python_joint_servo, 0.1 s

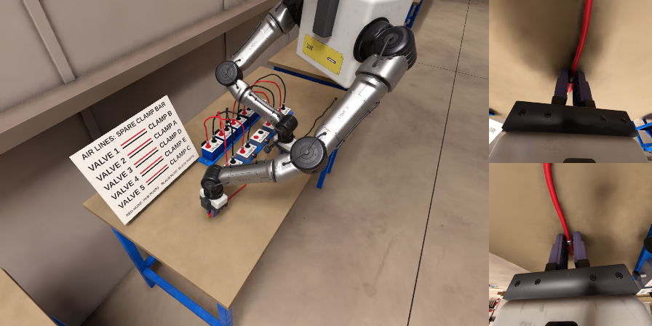R joints 52 9 -125 107 45 -70 -80, 180 -2 14, -9 -3 -100, 29 -96 0, 13. L joints 49 14 -75 50 51 -65 60, 594 139 14, 9 3 -99, -35 94 0, 13. Torso joints 550. Base. Camera 772 719 885, -33 -62 -71, -89 46 1
right.servo_j([0.915, 0.159, -2.174, 1.869, 0.787, -1.217, -1.392])
right.gripper.move(0.013)
left.servo_j([0.858, 0.237, -1.300, 0.873, 0.882, -1.143, 1.045])
left.gripper.move(0.013)
torso.move(0.550)
base.move(0.000, 0.000, 0.000)

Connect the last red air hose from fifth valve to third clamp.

right.servo_j([0.913, 0.159, -2.174, 1.868, 0.788, -1.216, -1.394])
right.gripper.move(0.000)
left.servo_j([0.855, 0.239, -1.301, 0.875, 0.879, -1.138, 1.048])
left.gripper.move(0.000)
